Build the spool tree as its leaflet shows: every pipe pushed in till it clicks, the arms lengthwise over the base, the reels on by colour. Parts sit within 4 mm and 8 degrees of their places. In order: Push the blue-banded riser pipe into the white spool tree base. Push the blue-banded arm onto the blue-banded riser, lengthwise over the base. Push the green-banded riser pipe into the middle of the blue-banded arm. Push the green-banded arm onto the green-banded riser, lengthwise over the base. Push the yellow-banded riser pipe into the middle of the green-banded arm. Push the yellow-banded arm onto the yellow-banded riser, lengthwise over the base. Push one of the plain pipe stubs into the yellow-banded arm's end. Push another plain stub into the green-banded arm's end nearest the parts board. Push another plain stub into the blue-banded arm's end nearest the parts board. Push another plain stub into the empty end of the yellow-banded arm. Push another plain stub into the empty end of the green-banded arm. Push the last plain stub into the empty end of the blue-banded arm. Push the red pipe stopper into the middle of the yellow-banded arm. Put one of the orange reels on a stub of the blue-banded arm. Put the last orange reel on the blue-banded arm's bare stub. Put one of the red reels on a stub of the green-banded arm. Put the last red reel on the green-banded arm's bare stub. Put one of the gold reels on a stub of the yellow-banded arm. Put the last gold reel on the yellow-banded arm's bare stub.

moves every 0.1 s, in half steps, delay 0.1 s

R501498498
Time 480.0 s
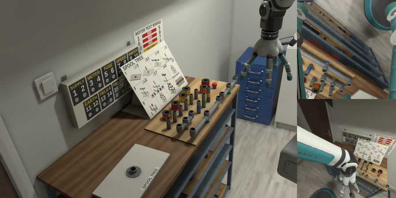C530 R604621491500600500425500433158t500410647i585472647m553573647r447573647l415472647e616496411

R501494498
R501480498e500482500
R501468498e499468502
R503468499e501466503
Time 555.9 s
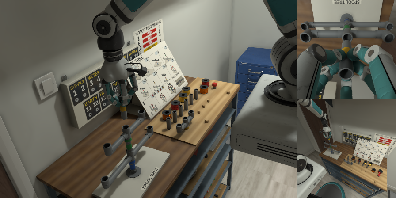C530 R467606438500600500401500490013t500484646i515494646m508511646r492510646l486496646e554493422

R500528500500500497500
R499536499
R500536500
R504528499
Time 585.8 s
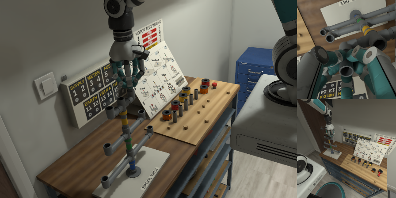C530 R474596450499600496402500521014t500486646i513495646m508512647r491513646l485495646e563490424

Rt500505498i493503496m495493496r504494497l506502497
Rt500499500i500499500m500500499r499500500l499500500
Ri500500499m500500499
Rt500499499i500500499m500500499r500500499
Ri500500499m500500499r500500499l500500499
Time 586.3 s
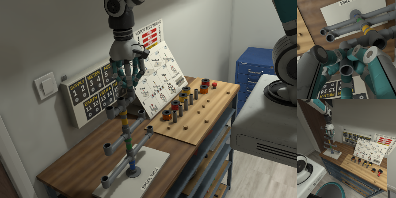C530 R474596450498600497402499521018t500484647i515494647m510514648r490515646l483494646e564489424

Rt500497499i502499499m501502499r499502499l497499499
Rt500497500i503499499m502503499r498503499l496499499
Rr498503500l497499500
Ri503500500m502502500r499501500
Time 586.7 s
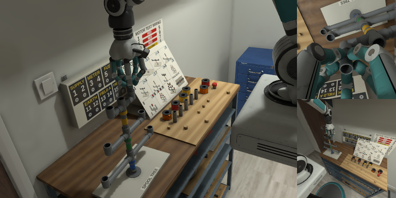C530 R474595450499600497402499521023t500481646i517493646m511516647r489516645l481494645e563490424

Rt500499500i502500501r500500501l500500501
Rr500499501
hold
hold
R503484500t500496500i504499500m502503500r498503500l497499500
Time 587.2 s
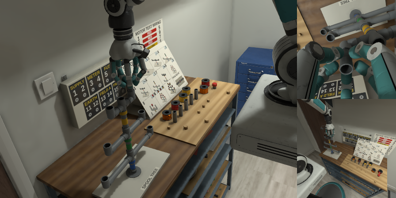C530 R474596450499600496402499521025t500480646i519493647m512517647r488516646l480494646e563490424

R504470502t500493500i506499500m503504500r496505500l494498500
R511460503t500494500m503504500
R521460505
R541472511501498501500
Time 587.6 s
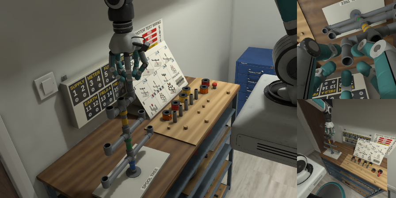C530 R476588451498600497402499521036t500474646i525492647m515521647r485521646l475492646e567488423

R563492517500494503500
R584506522498492504500
R597514530500490506500
R595526540501486504500
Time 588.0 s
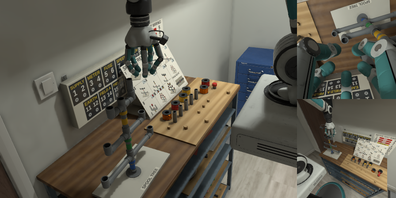C530 R493589456495600496401496515037t500473646i525492647m515521647r484521646l474492646e581485420

R586538548501486504500
R570550557501484507500
R558560564501484507500
R543568569501484507500
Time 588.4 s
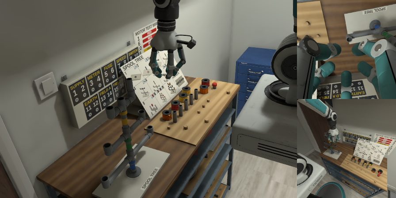C530 R508600467490599496401490503037t500473646i525492647m515521647r484521646l474492646e585485420

R530572573501482507500
R519574573501482507500
R512576571503482509500
R509578571503482509500
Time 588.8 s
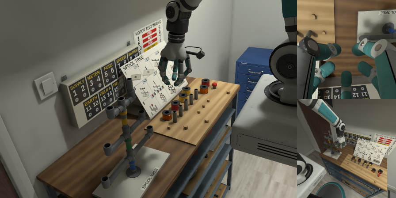C530 R513616483485599494402485490037t500473646i525492647m515521647r484521646l474492646e576487432

R508578572503482509500
R505576572503484509500
R505576572503486509500
R505576572501486507500
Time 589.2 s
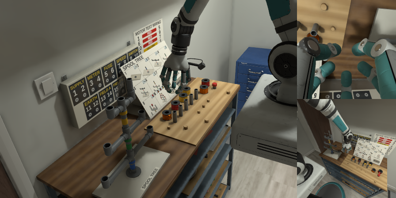C530 R514634499480598493405479477037t500473646i525492647m515521647r484521646l474492646e566496450

R505576569501486507500
R504570562501490507500
R505560555503492506500
R503544541503494503500
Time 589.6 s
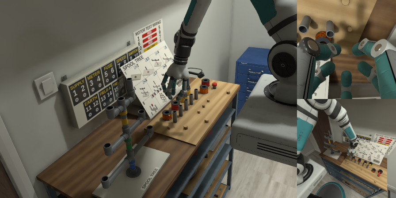C530 R515649513476597491408474469037t500473646i525492647m515521647r484521646l474492646e562507466

R502528526
R502512511
R501502501
hold
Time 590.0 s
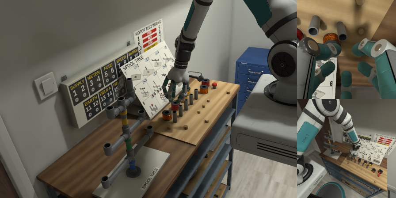C530 R515653517476597491409474468037t500473646i525492647m515521647r484521646l474492646e561511470

hold
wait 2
R500498497
hold
hold
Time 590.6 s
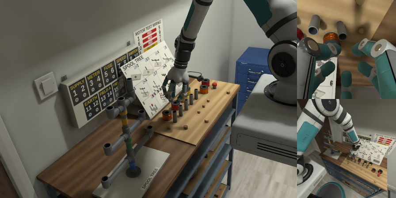C530 R514653517476597491409474468037t500473646i525492647m515521647r484521646l474492646e560511470

R501498499
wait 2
R501512499
R501528499
R501548499
